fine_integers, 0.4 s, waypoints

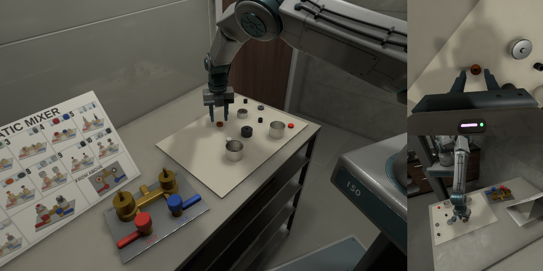R 275 -578 45, 1 0 -100, -96 28 -1, 42. Base. Camera 542 142 571, -21 -76 -62, -94 32 -8
27514,-57806,4462,-18869,25045,-112,4239,0,0,0

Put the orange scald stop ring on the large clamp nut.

27348,-57814,2045,-18862,25054,-114,4239,-2,0,-2
